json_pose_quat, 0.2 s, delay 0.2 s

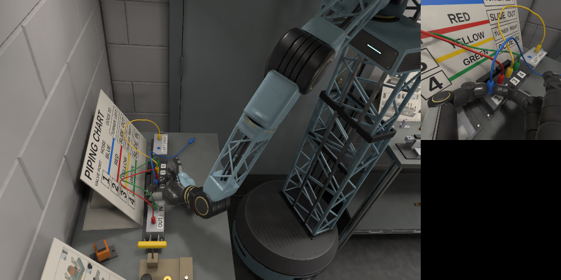R 788 24 62, 39 -79 -47, -89 -45 0, 7, tips 0 -17 157, 30 111 168, 0 13 160, -30 111 168. Camera 958 721 955, -34 -65 -68, -92 38 9
{"arm": {"position": [0.788, 0.024, 0.062], "rotation": [0.272, 0.728, -0.451, 0.439], "gripper": 0.007, "thumb": [0.000, -0.017, 0.157], "index": [0.030, 0.111, 0.168], "middle": [0.000, 0.013, 0.160], "ring": [-0.030, 0.111, 0.168]}}

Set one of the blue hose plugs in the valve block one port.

{"arm": {"position": [0.788, 0.024, 0.060], "gripper": 0.019, "thumb": [0.000, -0.023, 0.158], "index": [0.030, 0.125, 0.157], "middle": [0.000, 0.020, 0.160], "ring": [-0.030, 0.126, 0.156]}}
